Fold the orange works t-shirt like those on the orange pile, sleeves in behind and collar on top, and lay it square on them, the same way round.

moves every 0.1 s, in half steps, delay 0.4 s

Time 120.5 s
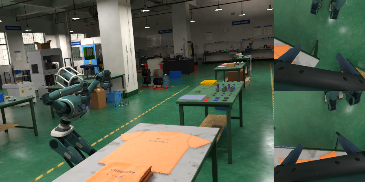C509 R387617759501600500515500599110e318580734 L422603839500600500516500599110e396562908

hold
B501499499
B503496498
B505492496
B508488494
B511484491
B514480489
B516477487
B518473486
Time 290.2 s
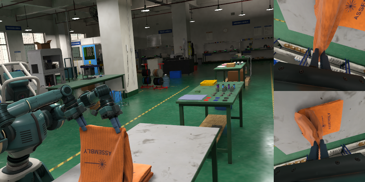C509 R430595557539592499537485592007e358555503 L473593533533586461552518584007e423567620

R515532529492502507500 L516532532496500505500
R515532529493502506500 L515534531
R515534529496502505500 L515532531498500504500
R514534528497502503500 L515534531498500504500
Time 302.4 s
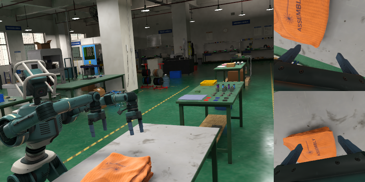C509 R435616604505600498543500590109e386564548 L490619604510596474545519587110e447581682

R449468448505502509500 L464460525514502508500
R456474451505502509500 L466466522512500508500
R465482460503502508500 L473474516510500507500
R475488473502500505500 L481482513506500505500
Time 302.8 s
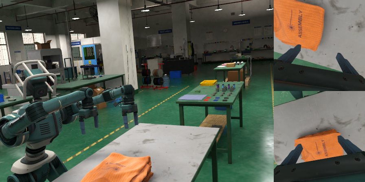C509 R425607594498600501544500590109e379561537 L483609609503599483545514588110e446575682

R487494485501500503500 L492492507503500503500
L498498504501500503500
hold
hold
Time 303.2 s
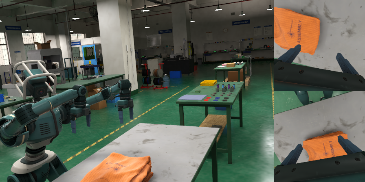C509 R416602584493600504545500589109e371561528 L476602613497600492545509589110e445571682

L500500500
hold
hold
hold
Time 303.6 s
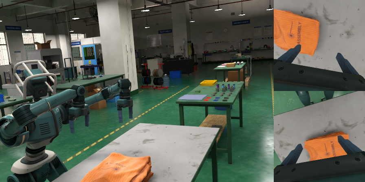C509 R415602583492600504545500589109e369561526 L475602614496600492545509589110e445570682

hold
hold
hold
hold
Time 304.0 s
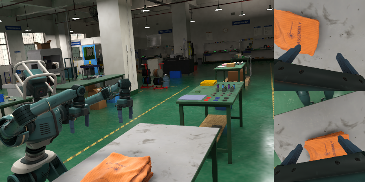C509 R415602583492600504545500589109e370561526 L475602614496600492545509589110e445570682

hold
hold
hold
hold
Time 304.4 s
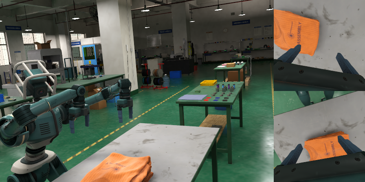C509 R415602583492600504545500589109e370561526 L475602614496600492545509589110e445570682

done
